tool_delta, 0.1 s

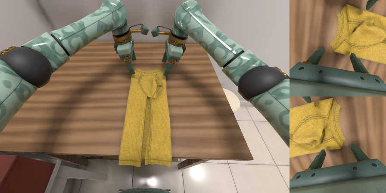R 95 376 439, -19 98 2, 1 -1 100, 80. L -54 372 447, 21 98 1, -2 2 -100, 83. Base. Head 0 54. Camera 458, 0 81 58, 100 0 0

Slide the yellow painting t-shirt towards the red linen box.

R502501509504500501492 L502497510496500499492 B500500500
